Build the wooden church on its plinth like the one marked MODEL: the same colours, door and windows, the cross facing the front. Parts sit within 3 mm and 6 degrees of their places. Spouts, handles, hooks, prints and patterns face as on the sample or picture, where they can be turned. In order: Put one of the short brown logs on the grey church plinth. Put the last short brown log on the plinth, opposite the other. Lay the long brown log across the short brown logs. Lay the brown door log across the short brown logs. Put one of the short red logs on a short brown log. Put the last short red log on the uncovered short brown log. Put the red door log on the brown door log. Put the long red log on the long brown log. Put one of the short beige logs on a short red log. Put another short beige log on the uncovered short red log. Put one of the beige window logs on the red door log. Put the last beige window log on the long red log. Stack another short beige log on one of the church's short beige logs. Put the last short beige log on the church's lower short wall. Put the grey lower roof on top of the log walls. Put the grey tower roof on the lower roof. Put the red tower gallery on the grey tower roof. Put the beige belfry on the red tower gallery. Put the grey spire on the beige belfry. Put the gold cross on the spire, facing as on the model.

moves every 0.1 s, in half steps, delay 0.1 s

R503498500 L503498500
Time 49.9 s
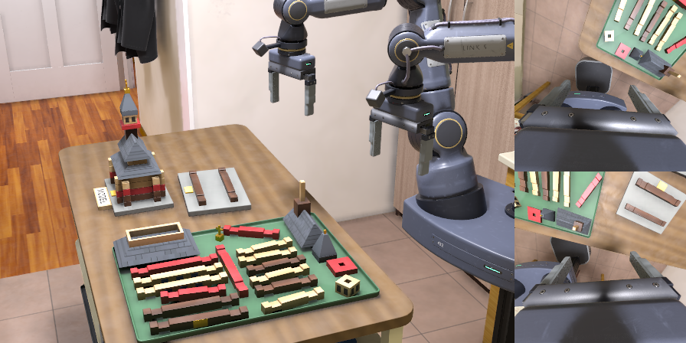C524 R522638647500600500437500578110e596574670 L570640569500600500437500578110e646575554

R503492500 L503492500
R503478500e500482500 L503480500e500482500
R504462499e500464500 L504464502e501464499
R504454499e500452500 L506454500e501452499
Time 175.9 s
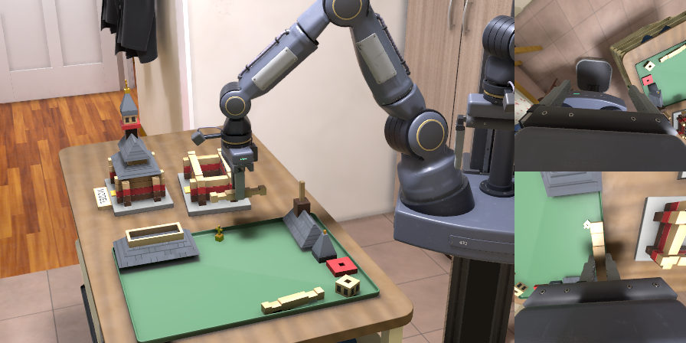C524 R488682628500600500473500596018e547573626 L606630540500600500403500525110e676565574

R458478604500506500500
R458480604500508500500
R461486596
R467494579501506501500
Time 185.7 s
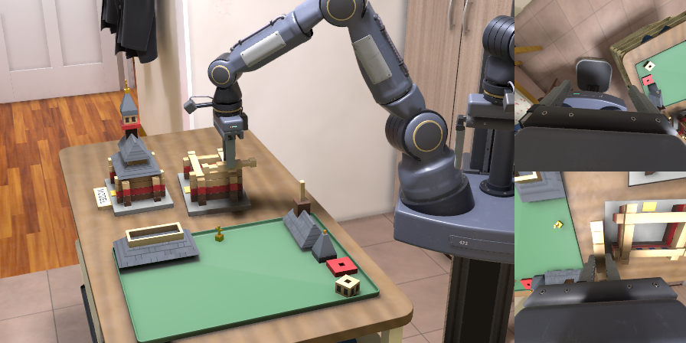C524 R482673650500600499473501596018e544574628 L606630540500600500403500525110e676565574

R464500612501506501500
R463500610
R463502608500504500500
R463506608500504500500
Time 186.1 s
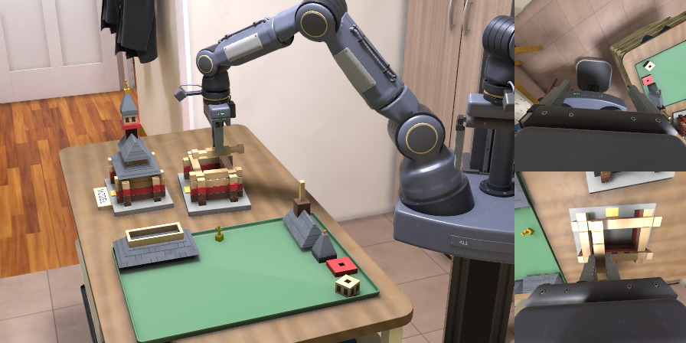C524 R474673673500600500476500597018e532584633 L606630540500600500403500525110e677565574

R469510596501504501500
R476512577501504501500
R485518549
R495522521
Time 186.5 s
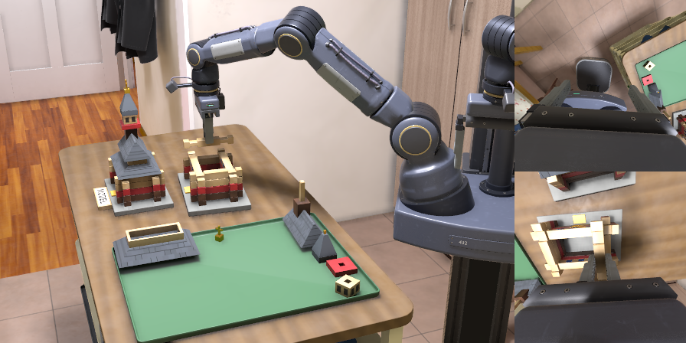C524 R468676691500600500479500598018e524595642 L606630540500600500403500525110e677565574

R500514503
hold
hold
R503498500
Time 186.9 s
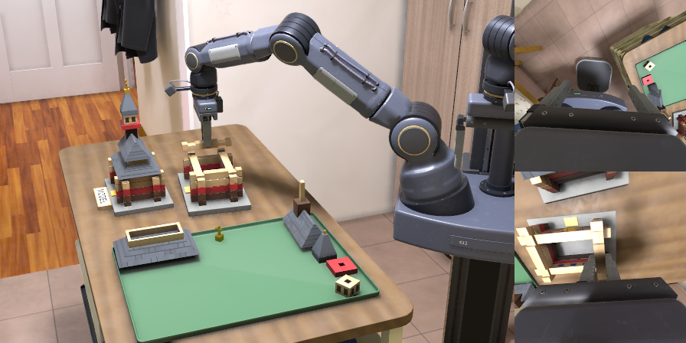C524 R468679692500600500479500598018e524596642 L606630540500600500403500525110e677565574

R503500500
R503506500
R504516499
R504524499
R503526500
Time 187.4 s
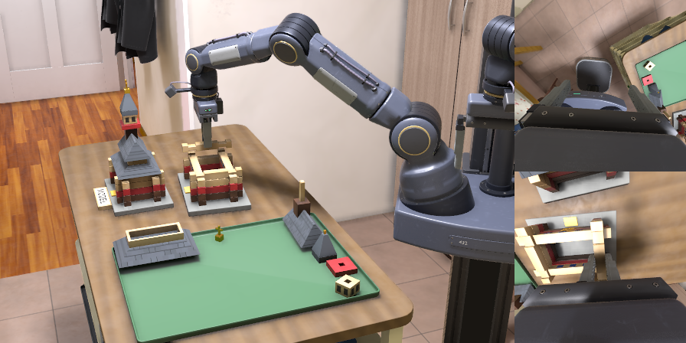C524 R468680692500600500479500598018e524596642 L606630540500600500403500525110e677565574

R501520501
R503512500
R503504500
hold
